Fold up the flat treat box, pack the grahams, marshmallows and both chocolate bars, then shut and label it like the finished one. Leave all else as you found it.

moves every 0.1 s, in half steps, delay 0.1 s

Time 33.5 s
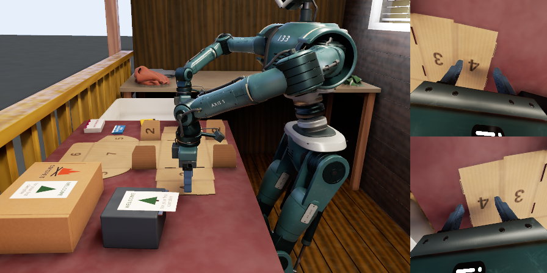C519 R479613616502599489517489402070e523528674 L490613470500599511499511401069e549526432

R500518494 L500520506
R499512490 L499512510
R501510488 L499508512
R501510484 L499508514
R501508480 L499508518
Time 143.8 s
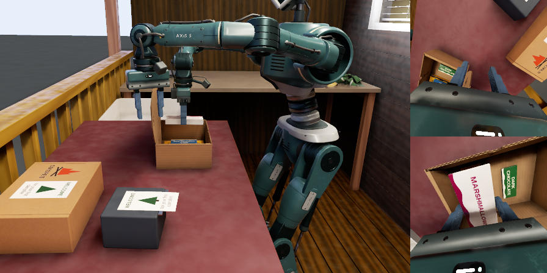C519 R481591557500600500507500400071e488523631 L463566480504600497406503466047e535509475

R500568500
R500568500
R500558500
R500542500
R500526502
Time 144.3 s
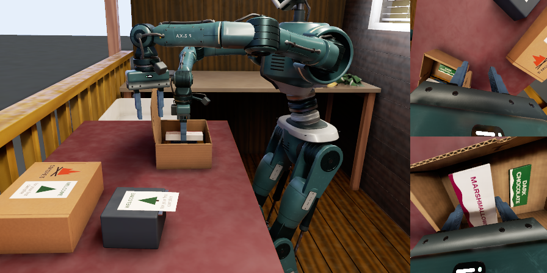C519 R481607557501600500507500400071e488531629 L463566480504600497406503466047e535509475

R500514502
R500510500500500500515
hold
R500500500
hold
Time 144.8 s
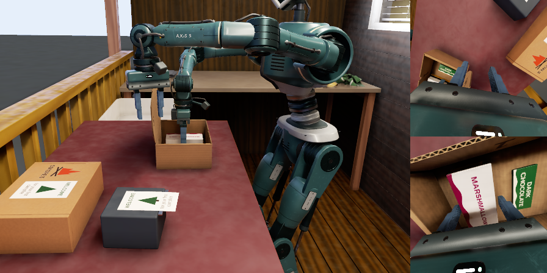C519 R481610557500600500507500400086e488533628 L463566480504600497406503466047e535509475

hold
hold
R500486500e498486500
R500468500e498474502
R500438500
R500416502500498500497
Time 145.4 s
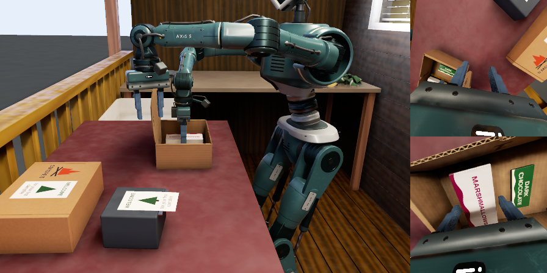C519 R481607557500600500507500400086e488531629 L463566480504600497406503466047e535509475

R499408516500490500500
R496412530500480500500
R495436546500470498496
R494462557502464498500e506474556
R490476561502462498497
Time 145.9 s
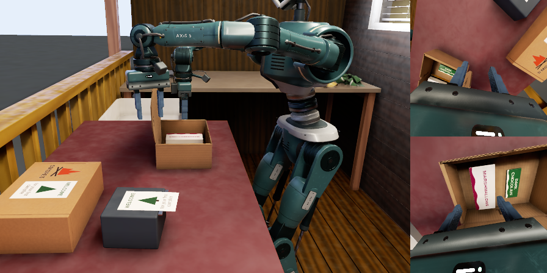C519 R481585563500600500520500402079e488520637 L463566480504600497406503466047e535509474

R488478561502460498500
R488476559500460498497
R486478557500460498500
R480478556502460498497
R474478552502460498500
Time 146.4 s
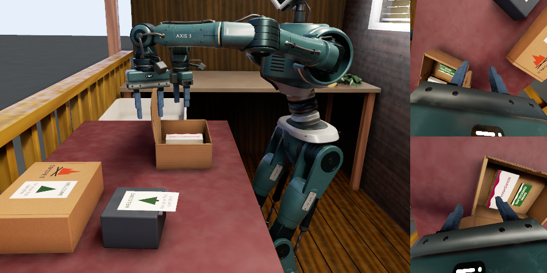C519 R478579579502600500554499416073e491517652 L463566480504600497406503466047e535509475

R469476548502460498497
R465476547500460498500e510490527
R459476545500462500497e510486523
R455478541500462500500
R453478539502460498497
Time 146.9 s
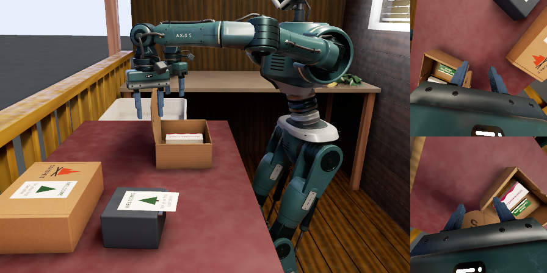C519 R469573592503600502581499441064e494515662 L463566480504600497406503466047e535509475

R451476538502460498500
R454478535500462500497
R460482531500466500500
R470486524502476500497
R479490514502484500500
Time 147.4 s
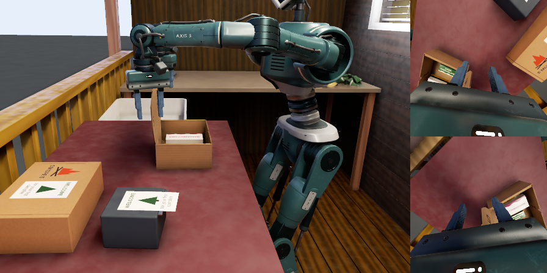C519 R457567602504600503596497472058e495515664 L463566480504600497406503466047e535509475

R490496507500492500497
hold
R500500500500500500497
hold
R500500496500500500492 L500500502500502500495
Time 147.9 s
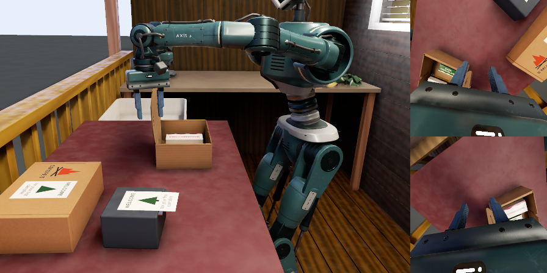C519 R454566604504600504598497479050e495515664 L463566480504600497406503466047e535509475

R503500482500496500500 L499500516500504500500
R504500466500492500488 L500500532500508500487
R505500452500490500500 L497500548500512500500
R504500446500488500467 L498500554500512500466
R507500453500488500500e489492463 L499500546502512500500
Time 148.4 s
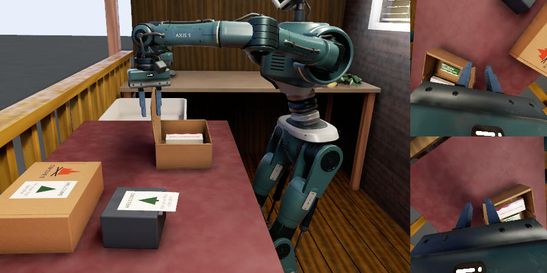C519 R455566597504600504599497484030e493515659 L462566486504600497404503471030e534509476

R508502467500490500500 L502500532502510500500
R507500483 L503500518500504500500
R506500494498502500500 L505500510500498500500
R506500496498506500500 L505500508500494500500
R508500495498510500500 L507500508500490500500
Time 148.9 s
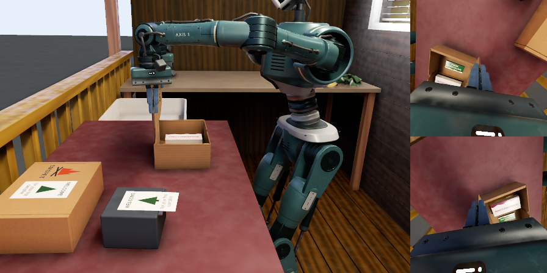C519 R456566590504600505599497490003e491514653 L463566493504600496403503476003e534508477

R512500495498516502500 L511500509500484500500
R516500493498524502500 L515500509500478502500e511490489
R520500493498532502500 L519500511500470502500e513488487
R523500490498536502500 L521500515500464502500e515488487
R525500490498540502500 L521500515502460502500
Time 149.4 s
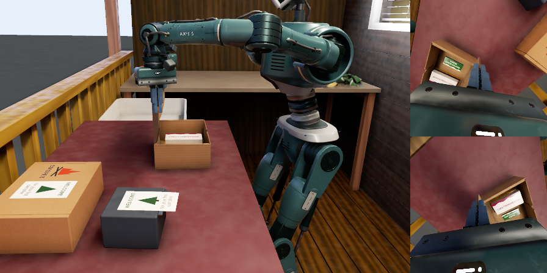C519 R460566590503600505596499473002e492513655 L466566494503600496409501460003e536507474

R525500490498540502500 L523500514502460502500
R523500488498540502500 L521500515502460502500
R521500486498540502500 L519500517502460500500
R519500487498540502500e502492502 L519500517502460500500
R519500487498540502500e502490500 L519500517502460502500
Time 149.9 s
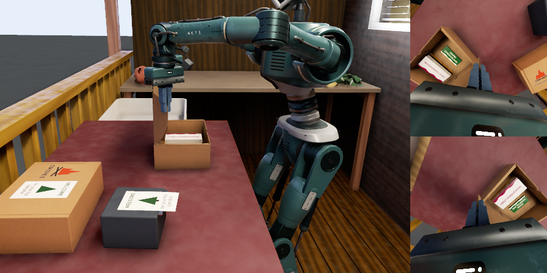C519 R466566587502600504580501440002e492513656 L472566497502600497429499430003e540505470

R519500485498540502500 L517500517502460502500
R519500485498540502500 L515502517502460502500e508488497
R517502485498540502500 L513502517502460500500
R515502483498540502500 L513502519502460500500
R515502481496540502500 L513502519502460502500
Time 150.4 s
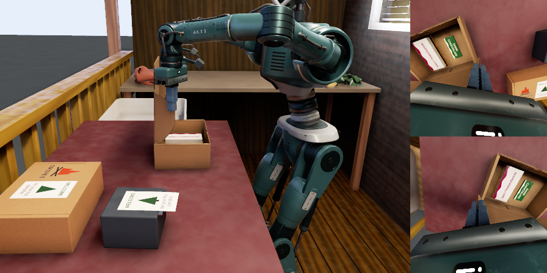C519 R471566583500600502554502416002e492511654 L476566502500600498458498409003e542502469

R515502481496540506500 L515504519502460504500
R517506483497540510500 L517506519503460508500
R519508483495538512500 L519508519503462512500
R523512484493534519500e502488502 L521512517505466518500
R527516488494530525500 L525518514504470524500
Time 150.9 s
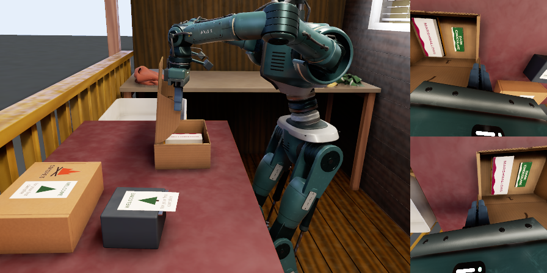C519 R475568578494600501522502402003e492510652 L480568508493600498492498400003e545501467

R532522492492524531500 L529524510504476530500
R532528498492516535500 L530530506502484534500
R530532502495508536500 L532534502500490534500e542510469
R528534504496504534500 L530536500500496534500e540514471
R524528504498502528500 L526532498500498528500
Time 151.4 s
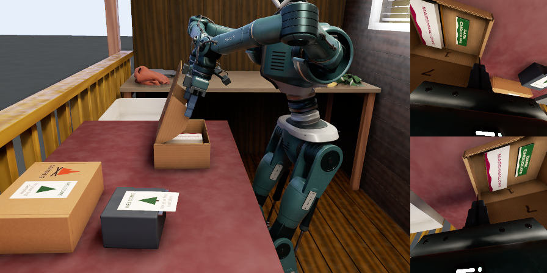C519 R483574576465594498505499400003e492508651 L487574511465594497509500400003e555502459

R518522503498502522500 L518524497501498520500
R508512503497502512500 L510514497501498510500
hold
L502504498502498500500
R500500502
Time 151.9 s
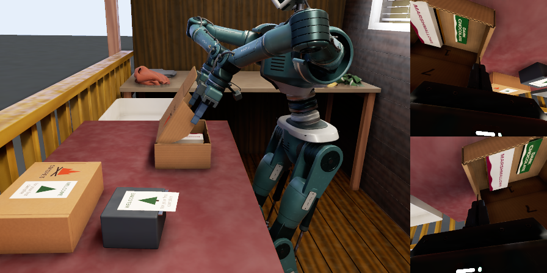C519 R487578576450587496505498400003e490510647 L491578511450586496509501400003e559505456

R500500502
L500502496502498500519
L500502494
L502500494502500500517
L508488497
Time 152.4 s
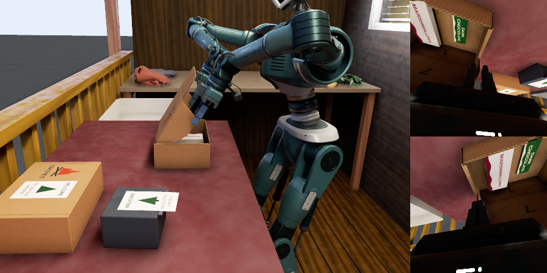C519 R487579576451587497504498400003e490510647 L491579511450586497510502401019e560505455

L514476497500502500500
L520462493498508498500
L521456486498514498507
L512468477500524498500
L500484468500534496504e551506480
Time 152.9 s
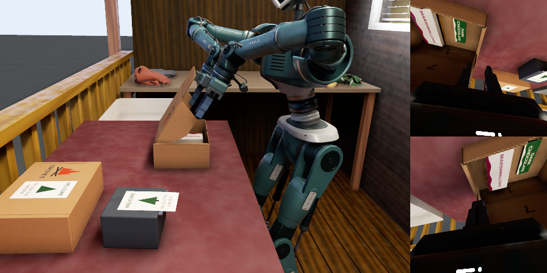C519 R487578576451587497504498400002e490510647 L496571508450587500502501400030e567504453

L493494464498538496500
L492494467496540496505
L494496470496540500500
L494496476496538504507
L495496482494538506500
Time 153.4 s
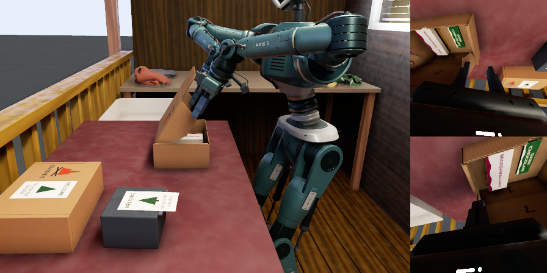C519 R487578576451587497504498400002e490510647 L494569500455588515468500405043e578507448

L493496490495538510506
L494496494495536514500
L496496498495536516507
L496496500493536517500
L496498502495534518508e516508497
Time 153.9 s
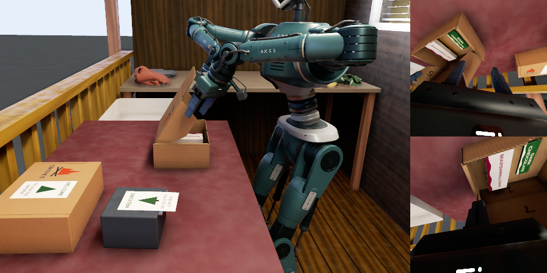C519 R487578576451587497504498400002e490510647 L493568498452584527438490422059e583512446

L496498504495534518500
L498498506495534518507
L499498508495534520500
L498498506495532520507
L499498508495532520500
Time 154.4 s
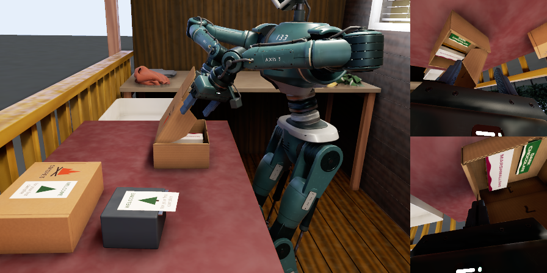C519 R487578576451587497504498400002e490510647 L492568499449576539420475445079e587515446

L499498508495534518508
L499498508495534520500
L499500510495534520507
L499502510495534518500
L497502512495534518506
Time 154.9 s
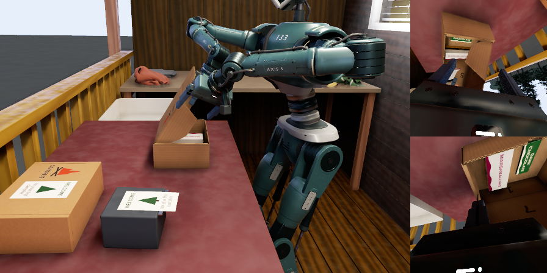C519 R487578576451587497504498400002e490510647 L492567501450569552413458473097e588519445

L495504514495532518500
L495508516495528516500e484504501
L491514517497518510500e482500501
L489516517e476498504
L493512511
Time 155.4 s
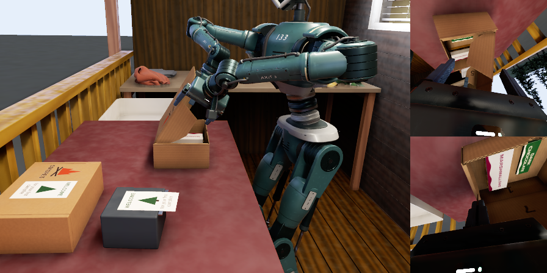C519 R487578576451587497504498400002e490510647 L490570506455565561416447494103e584520445

hold
hold
L500498500
L496500502
L483510515500502500500
L472522528500504498496
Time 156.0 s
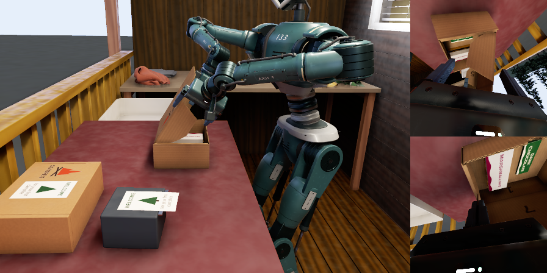C519 R487578576450587497504498400002e490510647 L489571507455565561416447494103e582520446

L470528534
L474530530500500500488
L484524523
L489518517500500500482
L493510511
